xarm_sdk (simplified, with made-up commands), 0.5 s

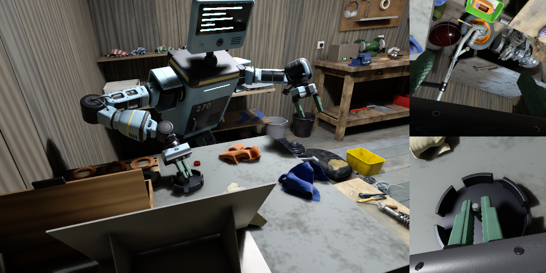R 450 -397 43, 79 -6 -62, -8 -100 0, 11. L 588 194 172, 52 -8 -85, 14 99 -1, 110. Base. Camera 1129 -789 558, -74 53 -42, 61 79 -7
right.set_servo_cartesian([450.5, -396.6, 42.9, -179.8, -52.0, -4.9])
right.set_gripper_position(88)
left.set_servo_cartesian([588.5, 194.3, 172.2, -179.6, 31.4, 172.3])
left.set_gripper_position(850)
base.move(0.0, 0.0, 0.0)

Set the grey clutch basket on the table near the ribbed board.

right.set_servo_cartesian([450.5, -397.0, 39.4, -179.8, -52.4, -4.8])
right.set_gripper_position(0)
left.set_servo_cartesian([588.1, 194.5, 172.3, -179.6, 31.5, 172.3])
base.move(-0.2, -0.1, 0.0)
